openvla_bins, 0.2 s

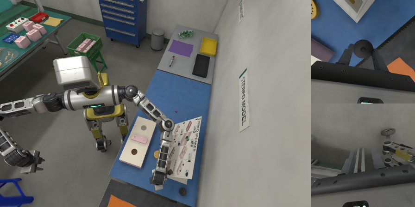R -685 368 863, -8 53 84, -19 -84 51, 40. L 1 506 943, -8 53 84, 21 84 -51, 49. Base. Camera 1932, 8 -53 -84

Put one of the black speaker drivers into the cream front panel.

128 128 128 128 128 128 93 114 99 118 127 131 134 80 128 128 128
